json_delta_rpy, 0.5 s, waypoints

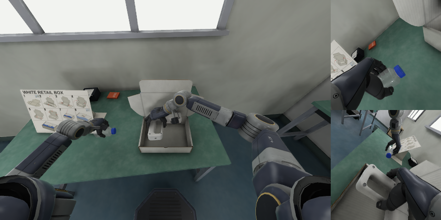R 472 50 916, -1 5 -100, 6 100 5, 74, tips 15 4 125, 24 93 125, 6 93 125, -10 43 56, -22 42 51. L 460 365 868, 0 0 -100, -100 -7 0, 43, tips 15 -17 124, 21 -75 125, 4 -75 126, -12 -74 122, -28 -74 109. Base. Head 0 48. Camera 113 2 1451, 67 0 -75, 0 -100 0

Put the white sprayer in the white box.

{"right": {"position": {"x": 5.5, "y": 6.0, "z": 0.9}, "rotation": {"roll": -0.1, "pitch": -1.0, "yaw": 0.5}, "grip": 0.61, "thumb": {"thumb_x": 1.8, "thumb_y": 38.0, "thumb_z": -6.0}, "index": {"index_x": -1.1, "index_y": -20.9, "index_z": 0.0}, "middle": {"middle_x": 0.1, "middle_y": -17.9, "middle_z": -2.0}, "ring": {"ring_x": -0.4, "ring_y": -0.5, "ring_z": -0.5}, "little": {"little_x": 0.7, "little_y": -0.9, "little_z": 0.8}}, "left": {"position": {"x": -0.1, "y": -0.2, "z": 0.8}, "rotation": {"roll": 0.1, "pitch": 0.0, "yaw": 0.0}, "grip": 0.30, "thumb": {"thumb_x": -0.9, "thumb_y": -21.3, "thumb_z": -4.7}, "index": {"index_x": 0.4, "index_y": 10.8, "index_z": -1.4}, "middle": {"middle_x": 0.2, "middle_y": 4.1, "middle_z": -0.6}, "ring": {"ring_x": 0.2, "ring_y": 3.3, "ring_z": -0.1}, "little": {"little_x": -0.1, "little_y": 1.4, "little_z": -0.1}}, "base": {"forward": 0.2, "left": 0.0, "turn_left": 0.0}}
